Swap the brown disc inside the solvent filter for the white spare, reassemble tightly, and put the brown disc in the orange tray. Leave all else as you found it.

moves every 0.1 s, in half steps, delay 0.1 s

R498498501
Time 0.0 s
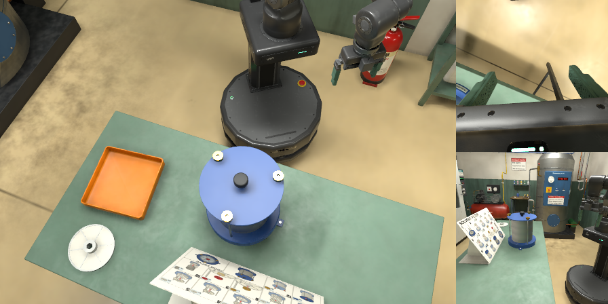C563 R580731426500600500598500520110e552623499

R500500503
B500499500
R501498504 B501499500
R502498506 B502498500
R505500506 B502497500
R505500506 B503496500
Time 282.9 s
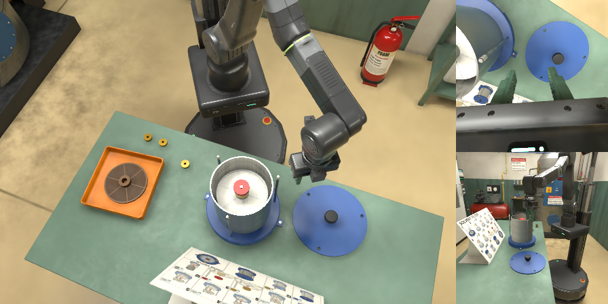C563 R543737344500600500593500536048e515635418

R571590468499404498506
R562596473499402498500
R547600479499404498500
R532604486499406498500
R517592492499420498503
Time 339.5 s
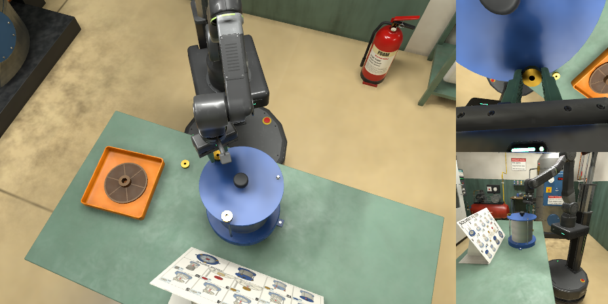C563 R478735366500600500406500465033e487621440

R501498502
R500500503500492500500
R498500501500450500500
R500500500500406500500
R500498500500386500500
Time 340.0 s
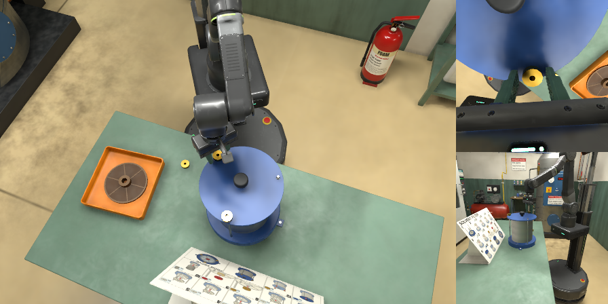C563 R478735366500600500424500435041e487621440

R500498500500382500500
R501498502500380500500
R500500503500380500500
R500500503502382499500
R500500500502382499500
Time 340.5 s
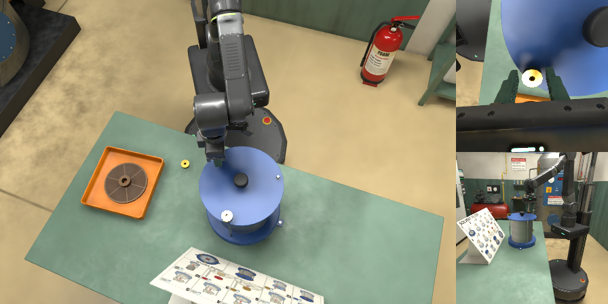C563 R478735366500600500525500403041e486621440

R500500500500382500500
R501498502500382500500
R501498502500382500500
R501500502500382500500
R500500503500382500500
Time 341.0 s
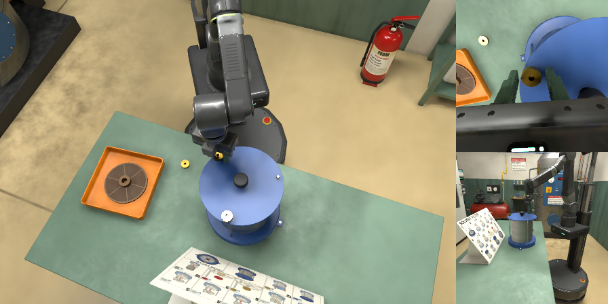C563 R478735365500600500598500479041e487621440

R498498501500380500500
R498498501500380500500
R501500502500382500500
R501500502500382500500
R501500502500382500500
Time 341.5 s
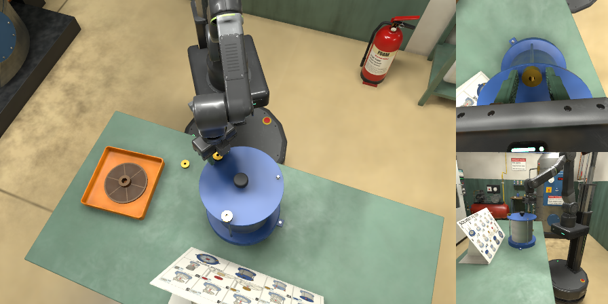C563 R478735366500600500561500579041e486621440

R498498501500382500500
R498498501500382500500
R500500500500382500500
R501500502500380500475
R501500502500380500500
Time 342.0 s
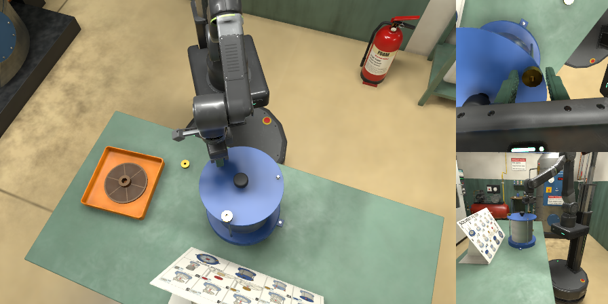C563 R478735365500600500456500590041e486621440

R500498503500390500500
R500498503500432500500
R500498500500476500500
hold
hold
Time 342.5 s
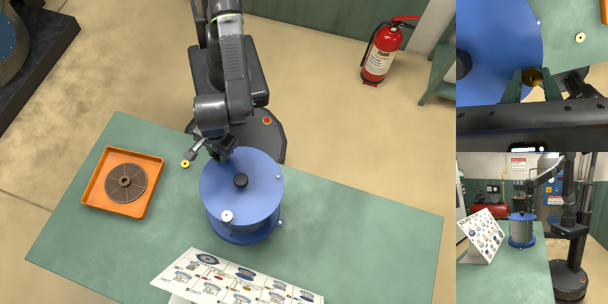C563 R478735366500600500416499555029e487621440

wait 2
R500498500500550500500
R500498500500598500500
R500498500500616500500
R500498500498620501500
R500498500498620501500
